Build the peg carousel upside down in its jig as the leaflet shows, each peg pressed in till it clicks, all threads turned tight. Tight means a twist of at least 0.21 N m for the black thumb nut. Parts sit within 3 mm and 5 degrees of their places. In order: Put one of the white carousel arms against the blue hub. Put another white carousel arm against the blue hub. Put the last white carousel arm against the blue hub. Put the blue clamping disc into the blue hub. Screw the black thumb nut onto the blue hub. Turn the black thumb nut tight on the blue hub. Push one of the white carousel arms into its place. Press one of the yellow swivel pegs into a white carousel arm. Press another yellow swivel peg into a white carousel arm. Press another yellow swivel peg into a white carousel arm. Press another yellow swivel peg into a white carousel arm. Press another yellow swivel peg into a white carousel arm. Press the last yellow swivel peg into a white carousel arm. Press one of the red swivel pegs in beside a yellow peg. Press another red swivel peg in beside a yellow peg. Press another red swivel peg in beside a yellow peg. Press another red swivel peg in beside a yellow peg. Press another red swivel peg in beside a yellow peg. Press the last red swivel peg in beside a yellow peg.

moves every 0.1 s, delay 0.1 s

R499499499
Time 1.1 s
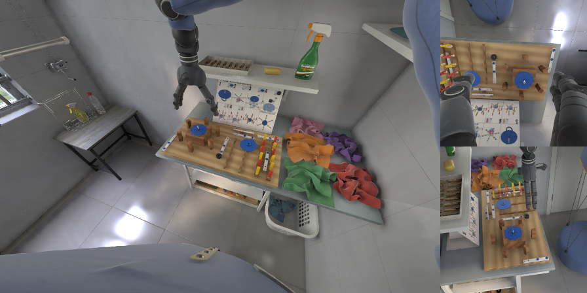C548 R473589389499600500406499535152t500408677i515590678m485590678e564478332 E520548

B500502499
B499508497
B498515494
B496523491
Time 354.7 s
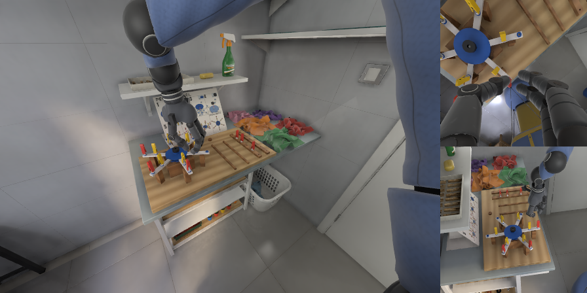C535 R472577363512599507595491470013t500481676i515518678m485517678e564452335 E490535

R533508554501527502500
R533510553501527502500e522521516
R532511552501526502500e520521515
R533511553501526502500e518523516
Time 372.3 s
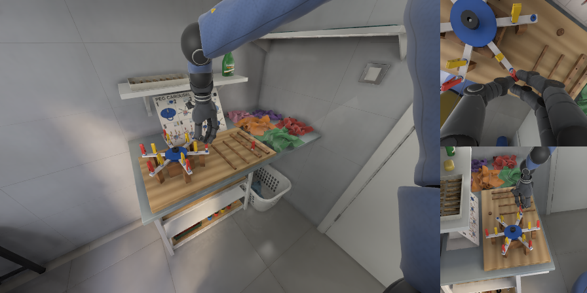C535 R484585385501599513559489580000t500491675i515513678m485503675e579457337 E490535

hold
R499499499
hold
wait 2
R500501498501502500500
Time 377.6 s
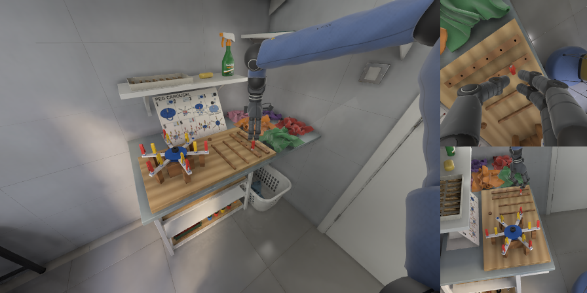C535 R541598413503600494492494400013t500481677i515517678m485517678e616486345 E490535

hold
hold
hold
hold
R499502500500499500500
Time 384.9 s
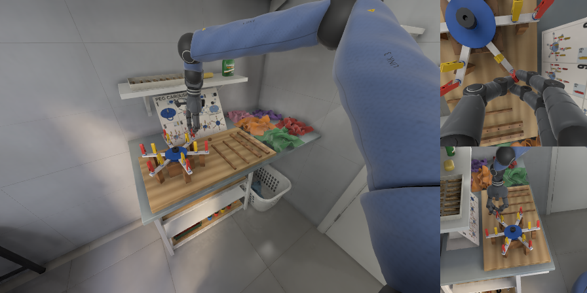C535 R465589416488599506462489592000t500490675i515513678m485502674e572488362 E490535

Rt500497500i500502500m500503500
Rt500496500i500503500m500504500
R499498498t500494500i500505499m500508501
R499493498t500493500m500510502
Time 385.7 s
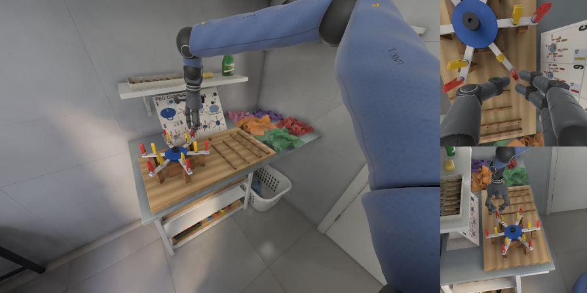C535 R465584415488599506460490591013t500481676i515519678m485515677e572485360 E490535

R500478473501468494500e489474485
R499483471500466493500e487477485
R499485473499468494500e487479486
R500487477499472495500e489482488
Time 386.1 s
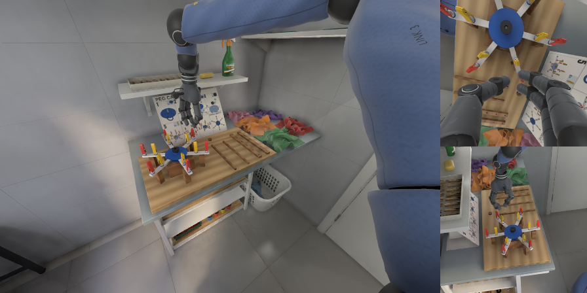C535 R465574406493600504427492568013t500481677i515518678m485517678e569474353 E490535

R500489480499476496500e490485489
R500492483498480496500
R499493487498485497500
R499493491499490498500
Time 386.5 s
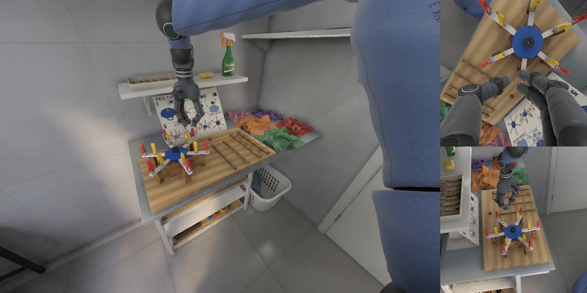C535 R466570397498600501407498537013t500482677i515518678m485517678e565466348 E490535

R499496493500494499500
R499498496500497500500
hold
hold
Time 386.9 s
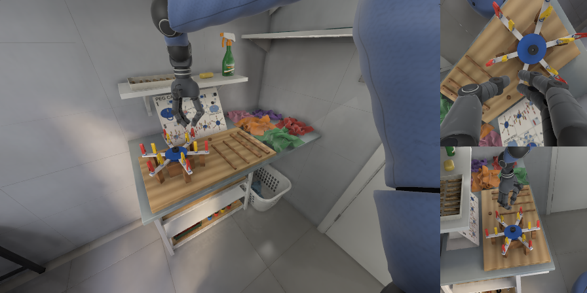C535 R466569395500600501404500527013t500482677i515518678m485517678e564464346 E490535

hold
hold
Rt500491500i500508500m500509500
Rt500483500i500516500m500517500
Rt500476500i500524500m500524500
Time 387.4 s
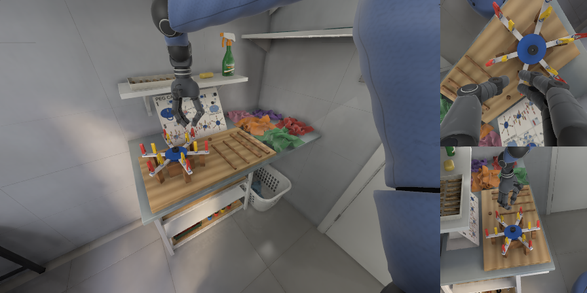C535 R466569395500600500404500527020t500478677i515521678m485521678e564464346 E490535

Rt500473500i500527500m500527500
Rt500472500i500529500m500528500
Rt500472500i500529500m500529500
Rt500475500i500528500m500527500
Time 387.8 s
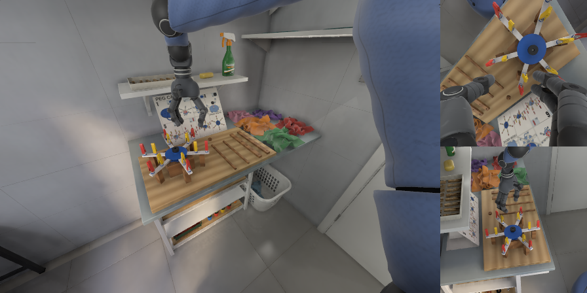C535 R466569395500600500404500527083t500446677i515552678m485552678e564464346 E490535

Rt500472499i500523500m500526500
Rt500478501i500524500m500520501
Rt500483500i500516500
Ri500511499m500510499
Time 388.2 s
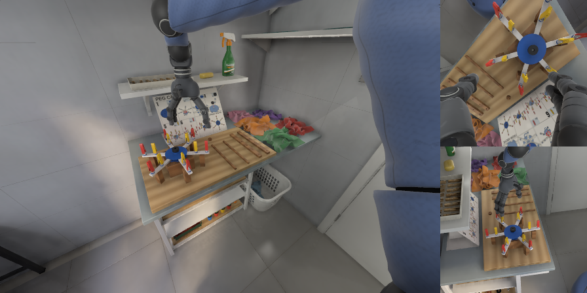C535 R466569395500600500404500527147t500414678i515584679m485583679e564464346 E490535

Rt500496498m500506499
Rt500498499
hold
hold
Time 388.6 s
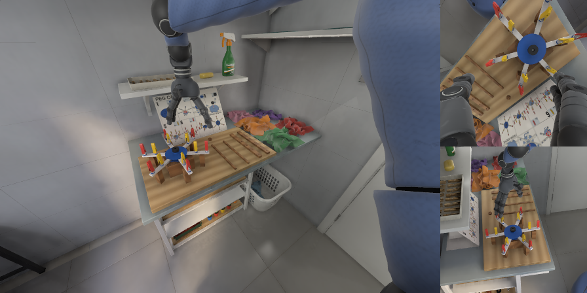C535 R466569395500600500404500527152t500408676i515590678m485591678e564464346 E490535

hold
hold
hold
hold
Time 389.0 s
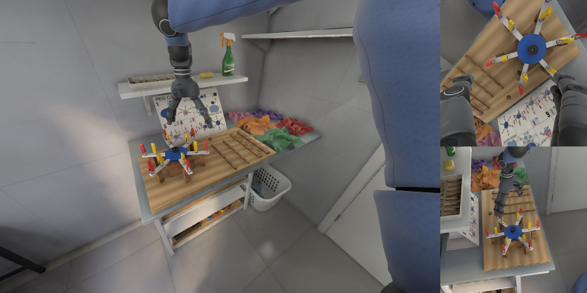C535 R466569395500600500404500527152t500408676i515590678m485591678e564464346 E490535

hold
hold
hold
hold
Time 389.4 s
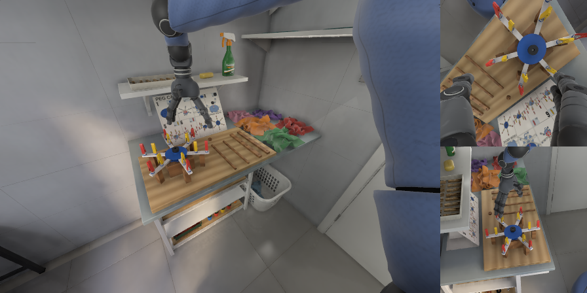C535 R466569395500600500404500527152t500408676i515590678m485591678e564464346 E490535

done
